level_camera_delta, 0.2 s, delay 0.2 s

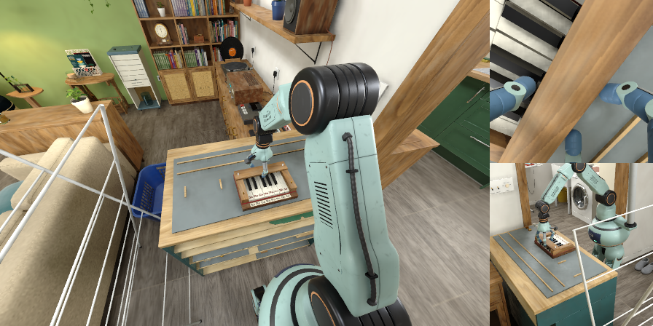R 75 612 506, 1 100 -1, -26 1 97, 65, tips 0 -47 147, 31 21 146, -31 21 146. Base. Head -14 49. Camera 687, 0 75 66, 100 0 0

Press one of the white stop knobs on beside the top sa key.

R500495500500500500507t500503499i507501500m494501500 B500500500
